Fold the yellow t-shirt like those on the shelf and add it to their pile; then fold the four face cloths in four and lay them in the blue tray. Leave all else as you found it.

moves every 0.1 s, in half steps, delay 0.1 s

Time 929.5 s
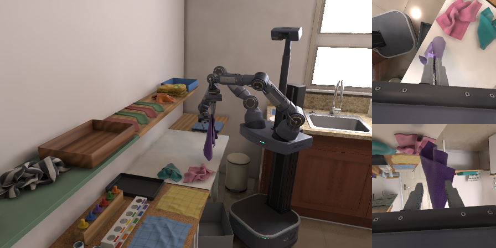C519 R540682741509542410599500510040e566585794 L547639700504598483402501482002e614578672

R500510526496500500500
R502502510
hold
hold
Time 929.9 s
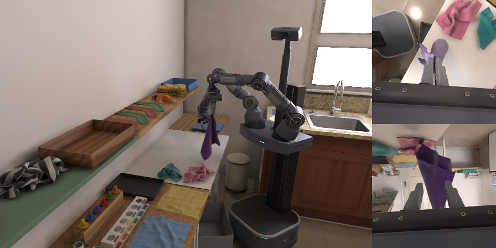C519 R540683745509540409599500510040e565587796 L547639700504598483402501482002e614578672

hold
hold
hold
hold
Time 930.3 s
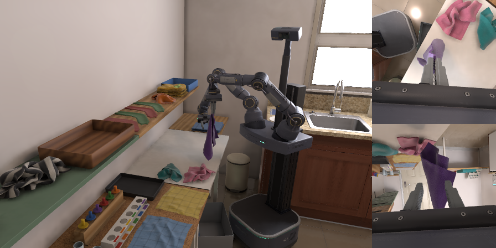C519 R540683745509540409599500510040e565587796 L547639700504598483402501482002e614578672

R501496497
hold
hold
hold
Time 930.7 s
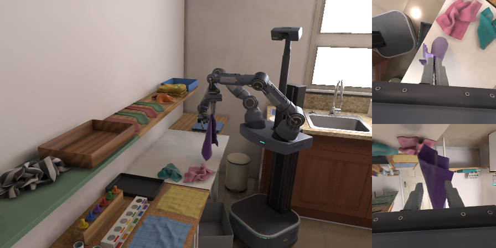C519 R540683744509540409599500510040e566587795 L547639700504598483402501482002e614578672

hold
hold
hold
hold
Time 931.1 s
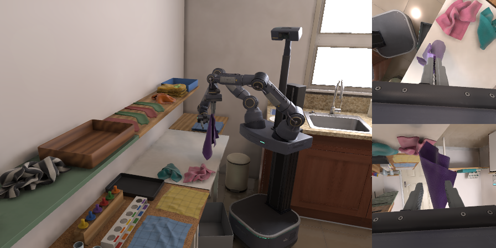C519 R540683744509540409599500510040e566587795 L547639700504598483402501482002e614578672

hold
hold
hold
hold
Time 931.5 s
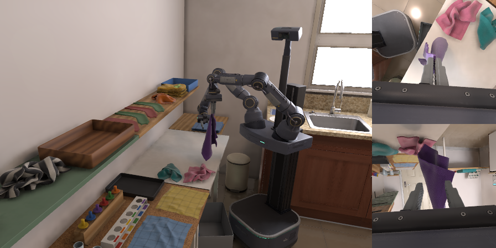C519 R540683744509540409599500510040e566587795 L547639700504598483402501482002e614578672

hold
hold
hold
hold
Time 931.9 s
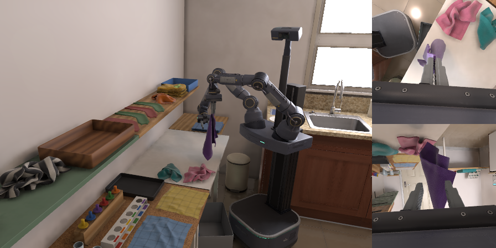C519 R540683744509540409599500510040e566587795 L547639700504598483402501482002e614578672

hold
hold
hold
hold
